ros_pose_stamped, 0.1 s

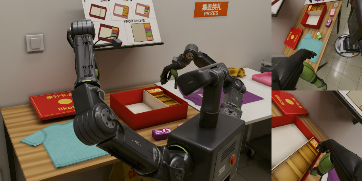R 438 -395 153, 0 0 -100, 100 -9 0, 70, tips 15 4 125, 21 90 126, 4 89 125, -13 89 121, -27 88 109. L 305 291 325, -24 33 -91, -52 75 41, 96, tips 15 12 123, 21 -106 124, 4 -106 125, -13 -107 122, -28 -104 102. Base. Camera -387 927 731, 58 -73 -37, -77 -63 4
right_pose: {position: {x: 0.4382, y: -0.3953, z: 0.1531}, orientation: {x: 0.738, y: 0.675, z: -0.003, w: 0.001}}
right_gripper: {position: 0.0702}
right_thumb: {thumb_x: 0.0149, thumb_y: 0.0041, thumb_z: 0.1246}
right_index: {index_x: 0.0206, index_y: 0.0895, index_z: 0.1256}
right_middle: {middle_x: 0.0039, middle_y: 0.0890, middle_z: 0.1254}
right_ring: {ring_x: -0.0126, ring_y: 0.0895, ring_z: 0.1212}
right_little: {little_x: -0.0268, little_y: 0.0883, little_z: 0.1094}
left_pose: {position: {x: 0.3045, y: 0.2909, z: 0.3248}, orientation: {x: 0.290, y: -0.934, z: -0.198, w: 0.065}}
left_gripper: {position: 0.0960}
left_thumb: {thumb_x: 0.0151, thumb_y: 0.0120, thumb_z: 0.1231}
left_index: {index_x: 0.0211, index_y: -0.1057, index_z: 0.1242}
left_middle: {middle_x: 0.0040, middle_y: -0.1062, middle_z: 0.1253}
left_ring: {ring_x: -0.0125, ring_y: -0.1069, ring_z: 0.1215}
left_little: {little_x: -0.0281, little_y: -0.1044, little_z: 0.1022}
base: {forward: 0.0000, left: 0.0000, turn_left: 0.000}

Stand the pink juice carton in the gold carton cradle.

right_pose: {position: {x: 0.4379, y: -0.3964, z: 0.1528}, orientation: {x: 0.738, y: 0.674, z: -0.003, w: 0.000}}
right_thumb: {thumb_x: 0.0150, thumb_y: 0.0039, thumb_z: 0.1245}
right_index: {index_x: 0.0205, index_y: 0.0895, index_z: 0.1256}
right_middle: {middle_x: 0.0039, middle_y: 0.0883, middle_z: 0.1254}
right_ring: {ring_x: -0.0125, ring_y: 0.0889, ring_z: 0.1212}
right_little: {little_x: -0.0275, little_y: 0.0918, little_z: 0.1079}
left_pose: {position: {x: 0.3041, y: 0.2896, z: 0.3252}, orientation: {x: 0.290, y: -0.934, z: -0.198, w: 0.065}}
base: {forward: -0.0138, left: 0.0351, turn_left: -0.110}
